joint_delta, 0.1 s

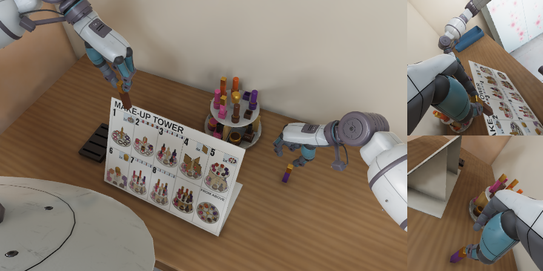R joints 92 57 -76 102 103 -55 -41, 689 -182 140, 1 7 -100, 24 97 7, 19, tips 21 31 153, 23 86 155, 9 54 92. L joints 123 71 -85 112 129 -75 -51, 566 263 382, -2 -6 -100, 2 100 -6, 1, tips 22 -43 153, 24 -74 154, 9 -55 79. Torso joints 471. Base. Camera 134 -163 923, 54 25 -80, 40 -91 -1

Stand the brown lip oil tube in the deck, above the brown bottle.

R489495501469535476425501t500500500i499500500m499500500 L504440478471481544525499t501488496i502512496m500500500 T501 B500500500
